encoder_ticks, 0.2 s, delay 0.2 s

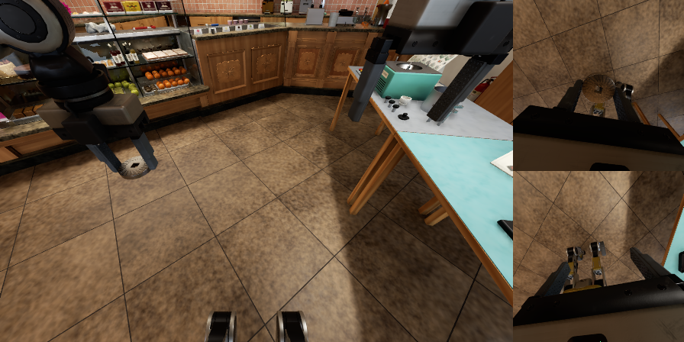R joints 112 49 -74 109 117 -115 68, 354 -204 390, 0 0 -100, 0 -100 0, 110. L joints 113 61 -94 120 107 -98 66, 359 235 283, 1 0 -100, 10 -100 0, 57. Torso joints 371. Base. Head 0 46. Camera 120 0 506, 70 0 -72, 0 -100 0
3326,2611,1205,3289,3374,741,2816,110,3329,2741,976,3416,3268,937,2796,57,371,0,0,2048,2048,2568

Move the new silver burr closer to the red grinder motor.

3325,2612,1205,3289,3373,741,2814,110,3329,2739,977,3415,3269,937,2797,47,371,24,-1,2006,2047,2568
